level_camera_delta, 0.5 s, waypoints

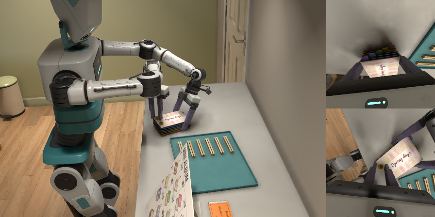R -81 876 1497, 0 100 0, 90 0 -44, 29. L 24 924 1509, -40 90 -17, 39 0 -92, 111. Base. Camera 1761, -3 49 87, 100 6 0

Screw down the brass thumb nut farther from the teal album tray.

R500500500500523500471 L500500503500497500499 B500500500
